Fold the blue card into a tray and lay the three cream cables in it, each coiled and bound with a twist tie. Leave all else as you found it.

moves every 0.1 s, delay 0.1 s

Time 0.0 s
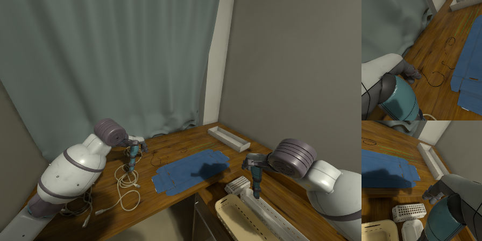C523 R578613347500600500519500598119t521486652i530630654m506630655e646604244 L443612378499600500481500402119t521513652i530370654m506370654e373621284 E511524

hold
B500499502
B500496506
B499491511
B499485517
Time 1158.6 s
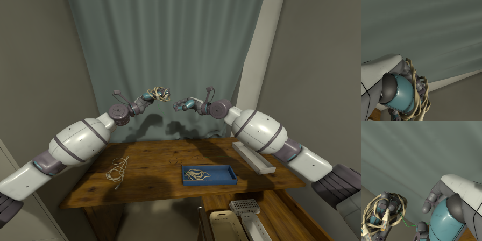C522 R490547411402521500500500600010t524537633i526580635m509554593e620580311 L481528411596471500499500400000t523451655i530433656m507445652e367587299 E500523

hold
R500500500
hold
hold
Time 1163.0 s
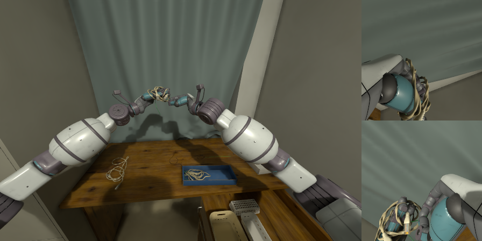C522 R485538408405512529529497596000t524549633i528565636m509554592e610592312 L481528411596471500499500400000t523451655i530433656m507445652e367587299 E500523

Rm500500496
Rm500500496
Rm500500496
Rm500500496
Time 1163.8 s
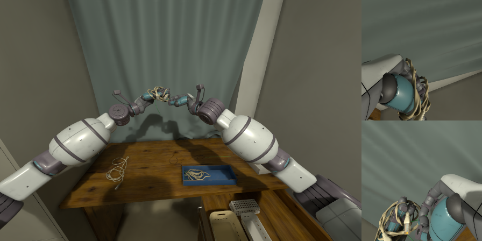C522 R485538408405512529529497596000t525550633i529565635m509555582e610592312 L481528411596471500499500400000t523451655i530433656m507445652e367587299 E500523

Rm500501498
hold
hold
hold
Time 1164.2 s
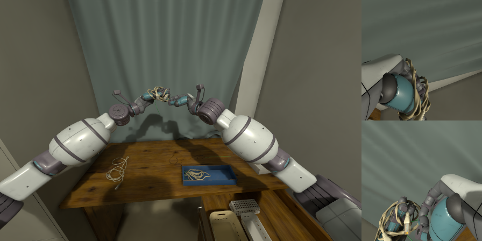C522 R485538408405512529529497596000t525550633i529565635m509555579e610592312 L481528411596471500499500400000t523451655i530433656m507445652e367587299 E500523

hold
hold
R504501500500499503500
R509502499500498506500
R512503499500497507500
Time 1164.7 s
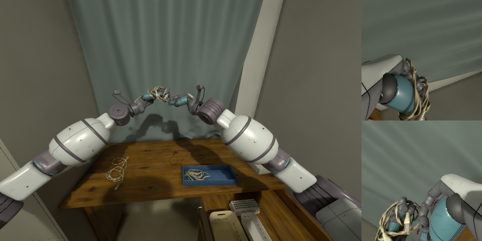C522 R485538408405512529529497596000t525550633i529565636m509556579e611593312 L481528411596471500499500400000t523451655i530433656m507445652e367587299 E500523

R511502499500497507500
R511502500500497507500
R510504500500497507500
R509504501500496507500
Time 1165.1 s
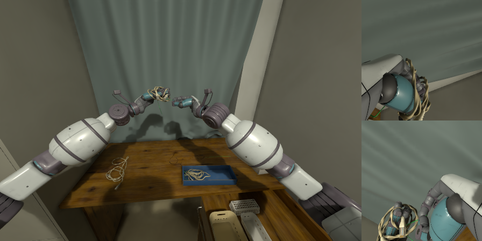C522 R490539408403501524524500597000t525550633i529565635m509556579e613597308 L481528411596471500499500400000t523451655i530433656m507445652e367587299 E500523

R509505502500496508500e508504492
R510505502501496508500
R510506502501496508500
R510506502500495508500
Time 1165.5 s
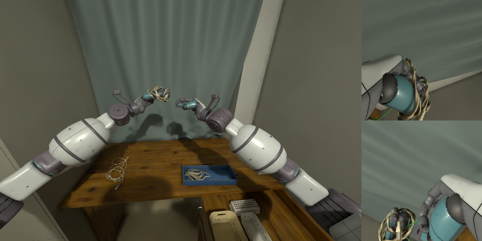C522 R493540408402492520520502598000t525550633i529565635m509556579e617599304 L481528411596471500500500400000t523451655i530433656m507445652e367587299 E500523

R509505503500496507500
R506502502501498504500
hold
hold
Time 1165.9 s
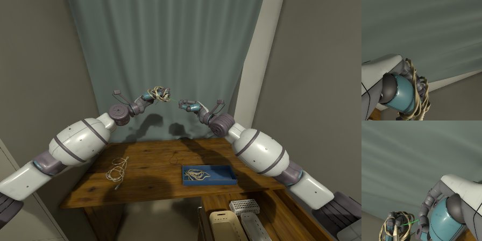C522 R497542409403482514514502599000t525550633i529565635m509556579e620600302 L481528411596471500500500400000t523451655i530433656m507445652e367587299 E500523

hold
hold
R499508501500498506500
R499516501501497512500
R497522502501496514500
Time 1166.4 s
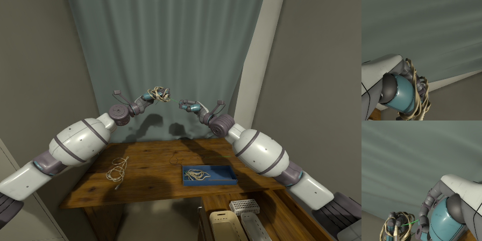C522 R497542409403479513513502599000t525550633i529565635m509556579e619601302 L481528411596471499499500400000t523451655i530433656m507445652e368587299 E500523

R496519502501497514500
R494517502501497514500
R491518501502496513500
R489516501502496512500
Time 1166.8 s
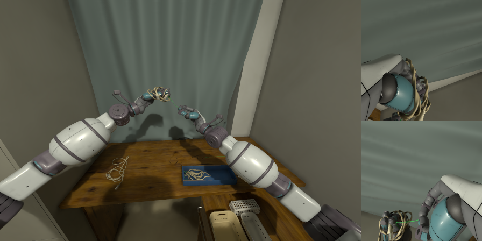C522 R496550409409460508507503600000t525550633i529565635m509556579e613612299 L481528411596471500500500400000t523451655i530433656m507445652e367587299 E500523

R489515501502497512500
R487515501501497511500
R486512502501498510500
R485510501501499509500
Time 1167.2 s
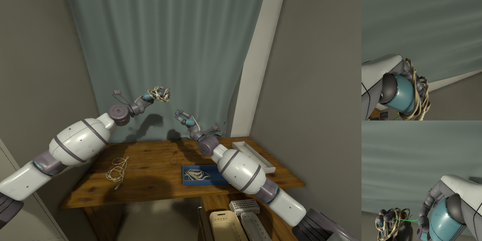C522 R492555410415447502502501600000t525550633i529565635m509556579e606617300 L481528411596471500499500400000t523451655i530433656m507445652e367587299 E500523

R484512501500500509500
R484509501500500509500
R484508500500500508500
R491505501
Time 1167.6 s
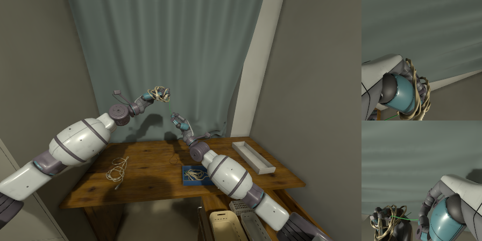C522 R485559410424435500500500600000t525550633i529565635m509556579e595624300 L481528411596471500499500400000t523451655i530433656m507445652e367587299 E500523

R497502500
hold
hold
hold
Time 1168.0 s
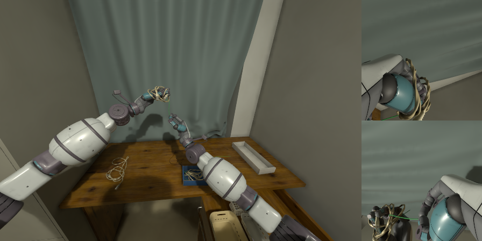C522 R483560410427432500501500600000t525550633i529565635m509556579e591626300 L481528411596471500499500400000t523451655i530433656m507445652e367587299 E500523

hold
hold
L499500500
R500500500
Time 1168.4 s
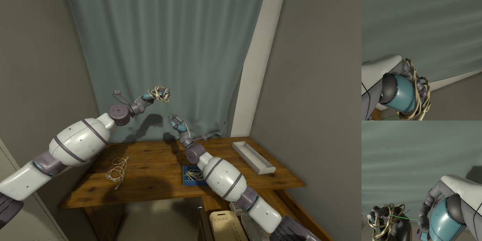C522 R483560410427432500501500600000t525550633i529565635m509556579e591626300 L481528411596471500499500400000t523451655i530433656m507445652e368587299 E500523

L500500500
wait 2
R492501501500500501500
R484501502500500502500
R480502502500500503500
